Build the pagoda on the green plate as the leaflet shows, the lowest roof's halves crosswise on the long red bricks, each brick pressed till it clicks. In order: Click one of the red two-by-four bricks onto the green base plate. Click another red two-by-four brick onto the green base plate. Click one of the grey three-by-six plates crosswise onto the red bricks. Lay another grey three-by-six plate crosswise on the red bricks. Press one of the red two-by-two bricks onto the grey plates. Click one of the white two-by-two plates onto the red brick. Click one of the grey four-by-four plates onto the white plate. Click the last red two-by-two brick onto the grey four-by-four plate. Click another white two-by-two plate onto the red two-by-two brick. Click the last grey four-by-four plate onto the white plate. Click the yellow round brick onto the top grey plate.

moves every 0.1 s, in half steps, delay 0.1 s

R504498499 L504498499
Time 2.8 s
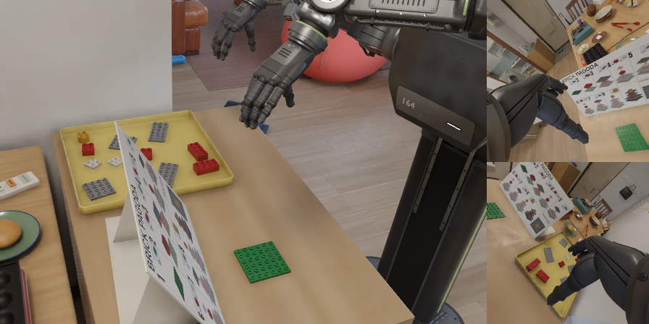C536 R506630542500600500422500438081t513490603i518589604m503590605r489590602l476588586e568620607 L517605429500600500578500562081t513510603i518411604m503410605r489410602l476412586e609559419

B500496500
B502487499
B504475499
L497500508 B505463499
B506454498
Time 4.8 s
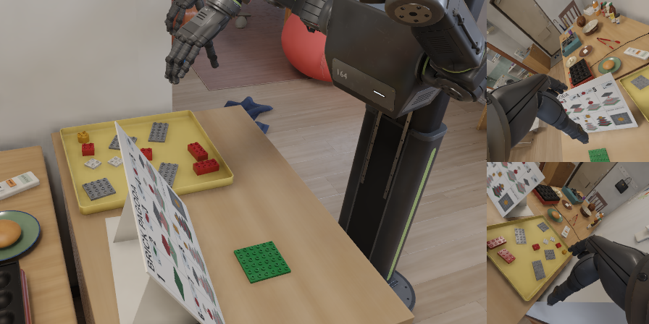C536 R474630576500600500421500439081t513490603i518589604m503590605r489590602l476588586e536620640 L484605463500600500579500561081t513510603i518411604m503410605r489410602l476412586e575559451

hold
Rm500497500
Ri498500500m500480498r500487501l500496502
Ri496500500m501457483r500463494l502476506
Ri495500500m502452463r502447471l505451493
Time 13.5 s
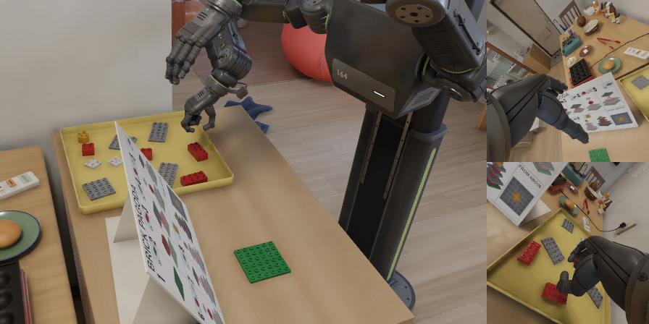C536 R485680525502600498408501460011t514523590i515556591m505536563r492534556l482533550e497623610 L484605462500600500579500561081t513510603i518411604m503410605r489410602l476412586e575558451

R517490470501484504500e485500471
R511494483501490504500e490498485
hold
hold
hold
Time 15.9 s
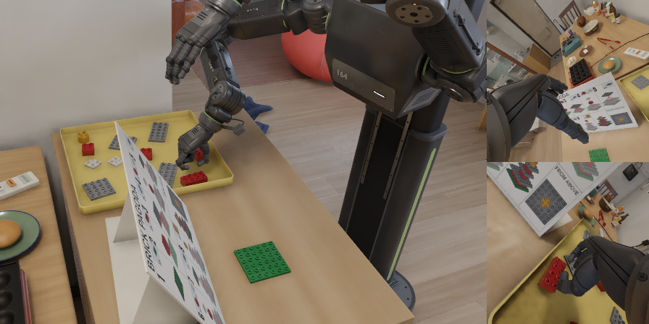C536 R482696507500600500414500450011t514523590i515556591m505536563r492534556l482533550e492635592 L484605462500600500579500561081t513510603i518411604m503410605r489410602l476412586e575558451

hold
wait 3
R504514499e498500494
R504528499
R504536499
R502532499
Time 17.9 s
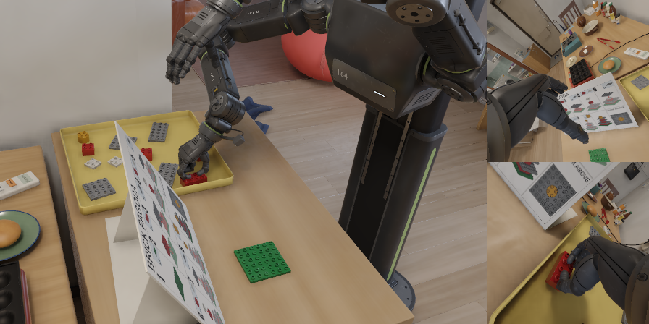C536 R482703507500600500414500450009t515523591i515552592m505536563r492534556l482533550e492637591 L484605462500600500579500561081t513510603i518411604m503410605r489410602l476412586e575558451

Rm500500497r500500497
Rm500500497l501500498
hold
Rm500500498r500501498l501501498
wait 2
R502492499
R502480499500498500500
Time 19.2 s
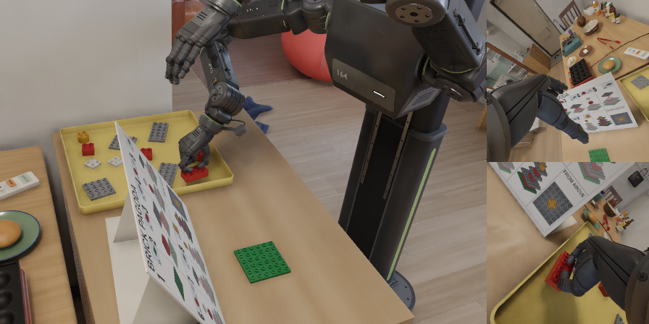C536 R484696505500600500419500442007t514525591i515552592m505537557r492535551l482534546e491634592 L484605462500600500579500561081t513510603i518411604m503410605r489410602l476412586e575558451

R558494420500454500500e486506439
R559496420500452500500
R561498419498452501500
R561498419498452501500
R559498420500452500500
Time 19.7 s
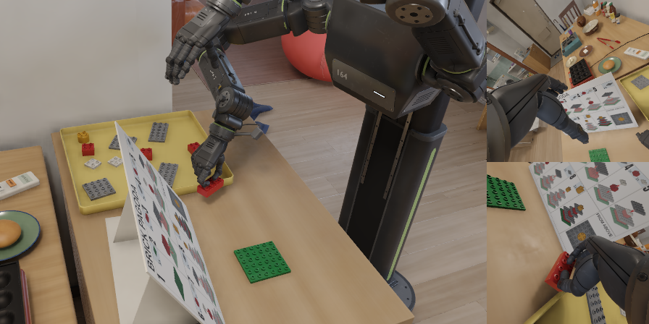C536 R495694488500600500443500418007t514525591i515552592m505537557r492534551l482534546e488635580 L484605462500600500579500561081t513510603i518411604m503410605r489410602l476412586e575558451

R559498420500454500500
R559498420500452500500e498498422
R559498420498452501500e499492419
R559498420498452501500e502488416
R559498420497454499500
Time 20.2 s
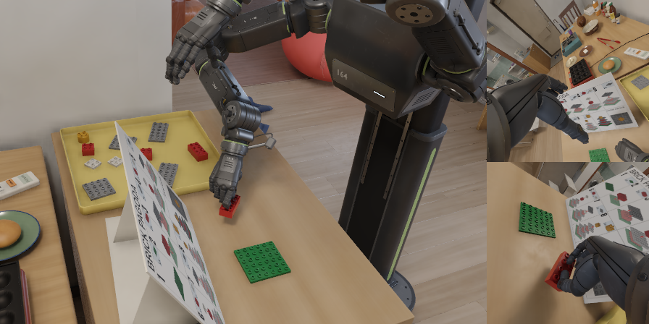C536 R507694471500600501475500403007t514525591i515552592m505537557r492534551l482534546e488636564 L484605462500600500579500561081t513510603i518411604m503410605r489410602l476412586e575558451

R559496420499454498500
R559498420500454500500
R559496420500452500500
R559498420498452501500
R556500423497454499500
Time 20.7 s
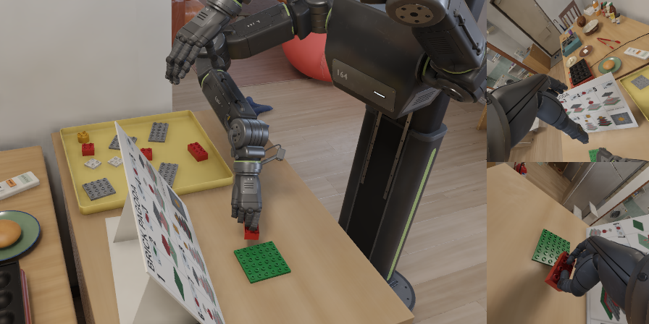C536 R519694454500600501510501400007t514525591i515552592m505537557r492534551l482534546e490634545 L484605462500600500579500561081t513510603i518411604m503410605r489410602l476412586e575558451

R545512438497460499500
R531524458500466500500
R518528480
R510522492498490501500
hold
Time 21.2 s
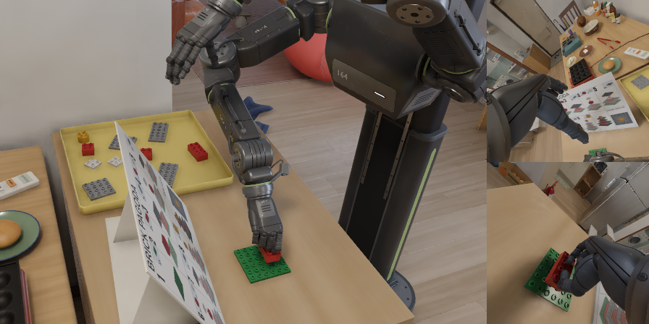C536 R527697442500600501537501407007t514525591i515552592m505537557r492534551l482534546e496634531 L484605462500600500579500561081t513510603i518411604m503410605r489410602l476412586e575558451

R503504501
hold
hold
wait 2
Re500494496
R501500504
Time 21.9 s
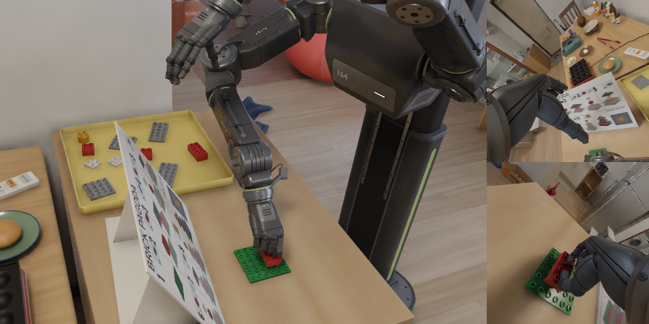C536 R528699441500600500538500408007t514525591i515552592m505537557r492534551l482534546e497635531 L484605462500600500579500561081t513510603i518411604m503410605r489410602l476412586e575558451

hold
hold
hold
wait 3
R504502505500498500500
R507506506500496500500
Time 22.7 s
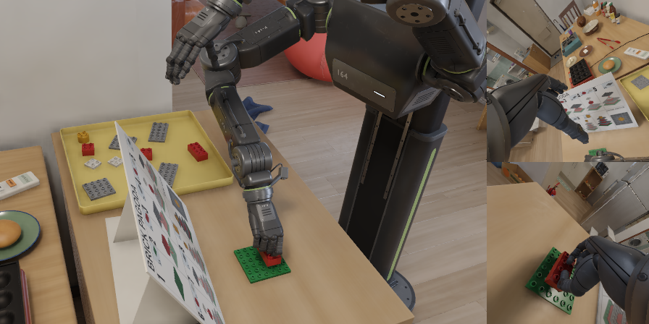C536 R528699442500600500538500408007t514525591i515552592m505537557r492534551l482534546e497634531 L484605462500600500579500561081t513510603i518411604m503410605r489410602l476412586e575558451

R507508506
R505508502
R504508499
R500510496
R501512497503500501500
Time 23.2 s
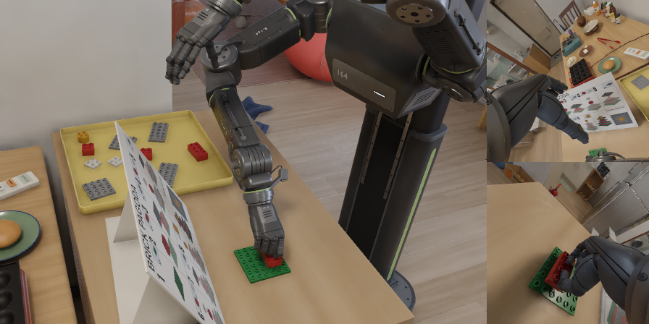C536 R528701442500600500540500408007t514525591i515552592m505537557r492534551l482534546e497635531 L484605462500600500579500561081t513510603i518411604m503410605r489410602l476412586e575558451

R501514502
R501522504505498502500
R501528504
R503528501505500502500
hold
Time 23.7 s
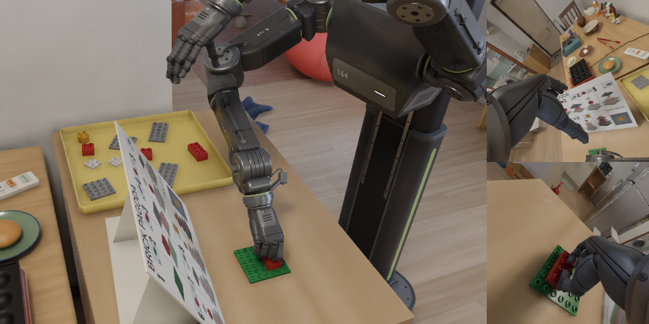C536 R528703442499600502540502408007t514525590i515552591m505537557r492534551l482534546e498636529 L484605463500600500579500561081t513510603i518411604m503410605r489410602l476412586e575558451

hold
R501522504
hold
L501500497
R501516504
R503504503
R503498503t500502500i500498500m500500501
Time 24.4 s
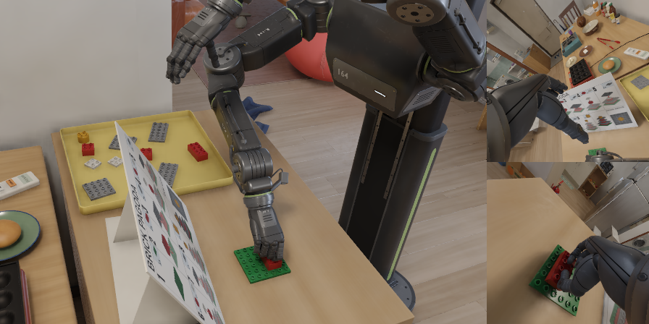C536 R528703442499600502540503408007t514525590i515552590m505537557r492534551l482534546e499636529 L484605463500600500579500561081t513510603i518411604m503410605r489410602l476412586e575558451

Rt500501500i500500501m500499503r500500502l500500501
R503498503t500498501i500503501m500500504
Ri499505501m500500502
Rt500497500m500500502r500500502l500500501
Ri499504500m500500502l500500501
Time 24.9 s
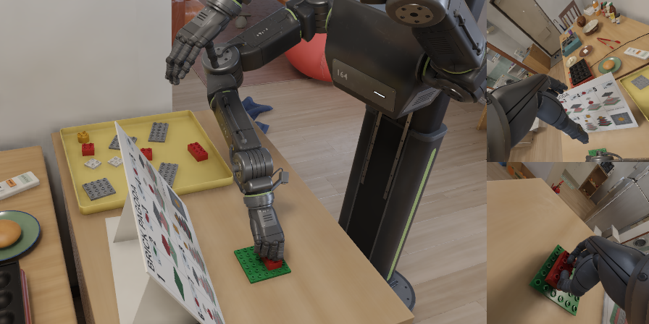C536 R528703442499600503540503408009t514524591i515554591m505537560r492534553l482534547e498635529 L484605462500600500579500561081t513510603i518411604m503410605r489410602l476412586e575558451

R500496500l500500501
R500486500r500500502l500500501
R497474508
R491464523500498500500i500499500
R480464548l500499501
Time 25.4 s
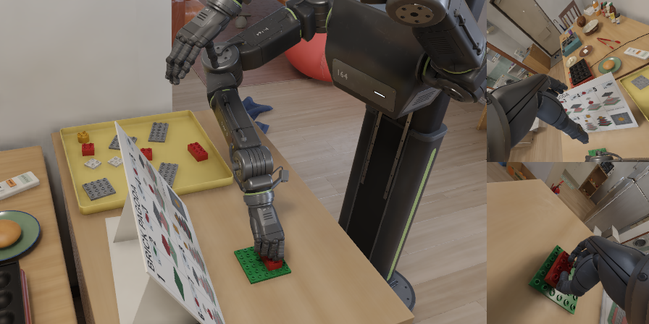C536 R528701442499600503540503408013t514522590i514558591m505537562r492534555l482534549e498634530 L484605462500600500579500561081t513510603i518411604m503410605r489410602l476412586e575558451

R467472577499496498500e456476570
R455484601499496498500e451478596
R447490614499496498500
R445492619500496500500
R444490622500496500500
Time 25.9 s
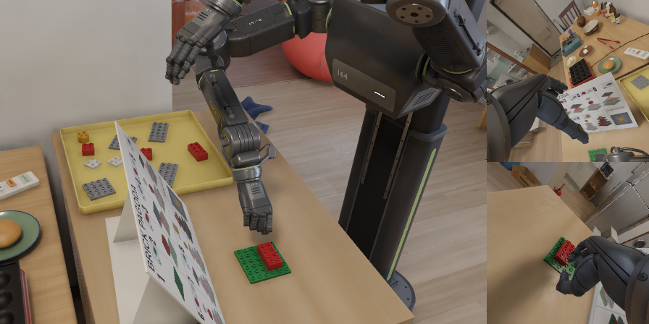C536 R521696458499600502542502409012t514522590i514557591m505537562r492534556l482533550e489630545 L484605462500600500579500561081t513510603i518411604m503410605r489410602l476412586e575558451

R444492622500494500500
R444492622e487476623
R444492622502494499500e495474622
R444490622e504474618
R444492622502496499500e512476617
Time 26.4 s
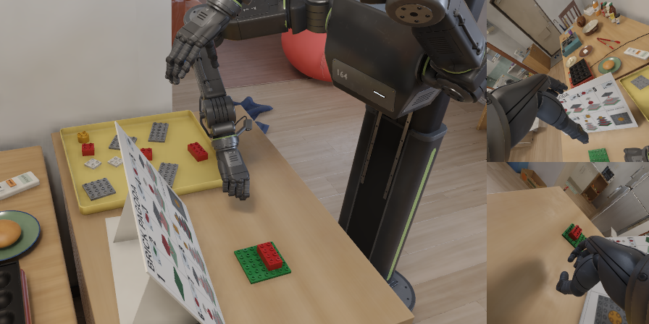C536 R509694483499600501545501411012t514522590i514557591m505537562r492534556l482533550e485626572 L484605462500600500579500561081t513510603i518411604m503410605r489410602l476412586e575558451

R445492621499496498500
R445492621499496498500
R444492622500494500500
R444492622
R443492620502494499500
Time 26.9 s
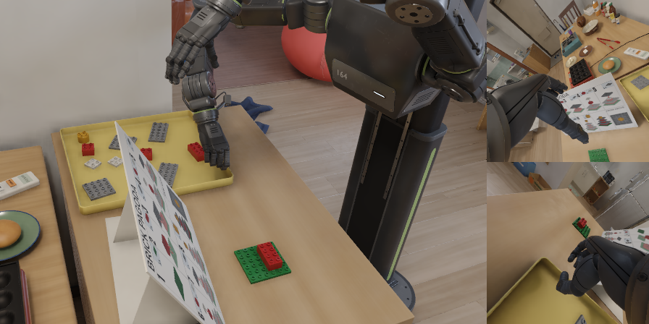C536 R497692509499600500547501412012t514522590i514557591m505537562r492534556l482533550e489621597 L484605463500600500579500561081t513510603i518411604m503410605r489410602l476412586e575558451

R446494617
R449496609499496498500
R457504591500496500500
R470514567500496500500
R481522541
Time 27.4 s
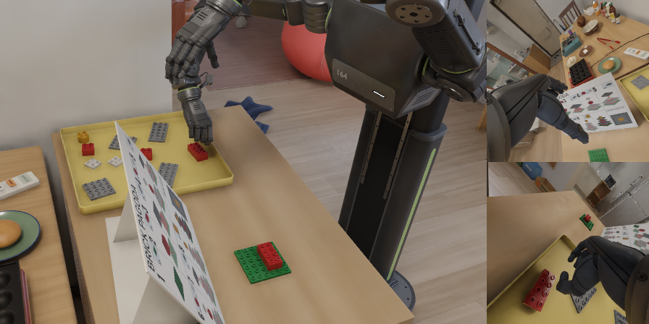C536 R485691533500600500550500414012t514522590i514557591m505537562r492534556l482533550e498617613 L484605463500600500579500561081t513510603i518411604m503410605r489410602l476412586e575558451

R491522521
R498516507
hold
hold
R503500501
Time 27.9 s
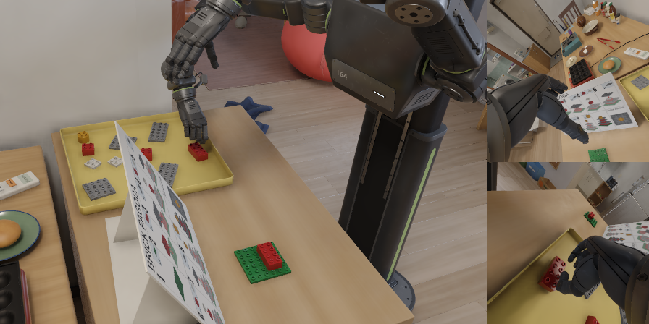C536 R483695538500600500551500414012t514522590i514557591m505537562r492534556l482533550e499617614 L484606462500600500579500561081t513510603i518411604m503410605r489410602l476412586e575559451

hold
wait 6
R503498497
hold
hold
hold
